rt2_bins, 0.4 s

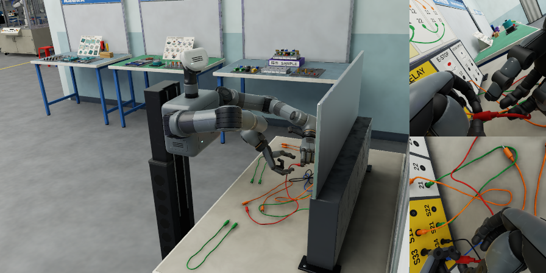R 510 36 152, 90 40 -17, 2 -42 -91, 37, tips 17 20 124, 26 73 124, 6 74 125, -13 40 67. L 563 44 139, 0 -36 -93, -32 88 -34, 0, tips 17 -33 107, 25 -55 109, 6 -45 63, -14 -43 57. Base. Camera 908 -1425 921, -45 80 -39, 88 47 -6

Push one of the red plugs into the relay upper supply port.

0 129 129 129 128 128 128 158 128 128 128 128 128 128 128 128 128 128 128 128 128 129 128 128 128 130 255 128 128 128 128 128 128 128 128 128 128 128 128 128 128 177
